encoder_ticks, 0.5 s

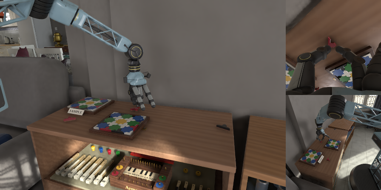R joints 1 73 -51 80 62 57 80, 735 -401 51, 0 0 -100, -84 -54 0, 12, tips 0 -19 176, 30 125 157, 0 17 178, -30 125 157. Torso joints 510. Base. Camera -278 -477 422, 95 4 -31, 3 -100 -4
2065,2874,1465,2960,2752,2699,2961,12,0,-19,176,30,125,157,0,17,178,-30,125,157,510,0,0,2048

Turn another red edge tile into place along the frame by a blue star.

2070,2887,1474,2953,2758,2689,2970,0,0,-12,176,30,124,157,0,9,178,-30,124,157,510,0,0,2048
